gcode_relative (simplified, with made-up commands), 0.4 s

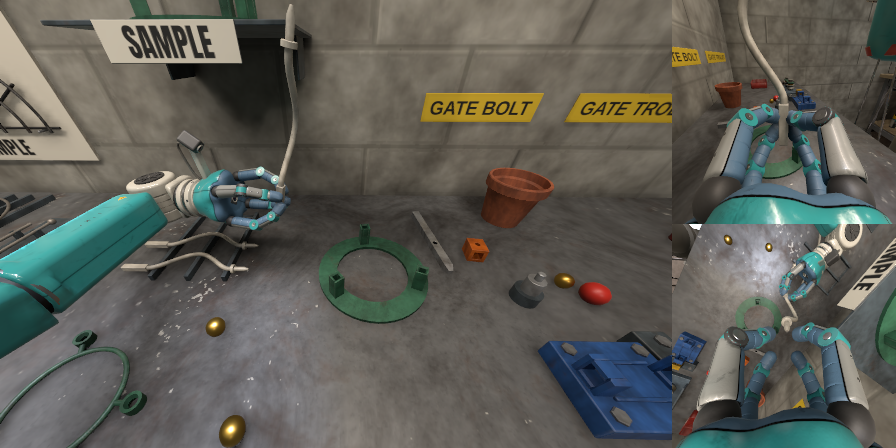R 430 45 394, 5 20 -98, 100 -9 3, 29, tips 0 -21 123, 21 0 123, 0 21 123, -21 0 123. L 440 100 161, -15 -98 10, -69 18 70, 8, tips 0 10 120, 12 0 121, 0 -12 121, -10 0 120. Base. Head 3 37. Camera 163 4 329, 80 4 -60, 5 -100 0

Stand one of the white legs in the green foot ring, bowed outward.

T1 G91 G1 X0.8 Y3.0 Z-5.8 A0.0 B-0.5 C1.0 S29.1
T2 G91 G1 X-0.4 Y0.1 Z0.2 A0.0 B0.0 C0.0 S0.0
